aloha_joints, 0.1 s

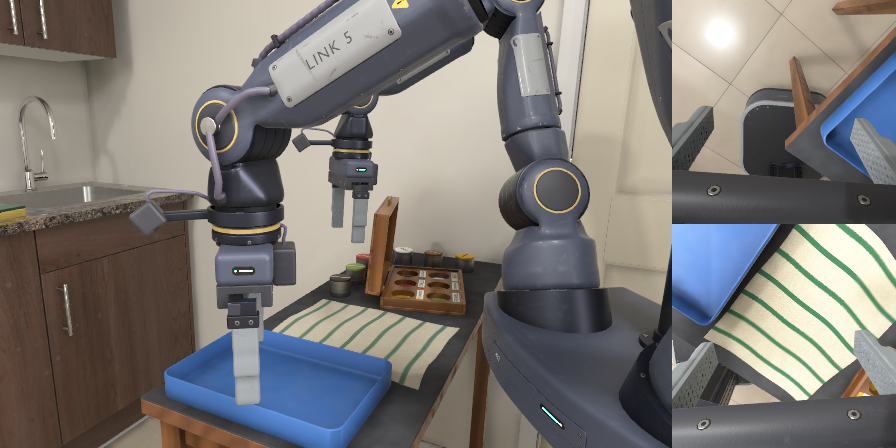R joints 9 4 2 116 -23 57 -4, 362 -295 228, 4 1 -100, 16 -99 0, 110. L joints -21 43 -1 84 -21 62 32, 510 64 182, 0 0 -100, 0 -100 0, 110. Torso joints 522. Base. Camera 481 501 411, -12 -97 -21, -99 12 1
[-0.369, 0.748, -0.019, 1.472, -0.359, 1.076, 0.551, 1.00, 0.154, 0.065, 0.037, 2.027, -0.402, 1.000, -0.070, 1.00, 0.522, 0.000, 0.000, 0.000]

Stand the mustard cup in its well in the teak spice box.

[-0.369, 0.748, -0.019, 1.471, -0.359, 1.077, 0.551, 1.00, 0.295, 0.045, -0.056, 2.006, -0.315, 0.912, -0.568, 0.66, 0.522, 0.000, 0.000, 0.001]
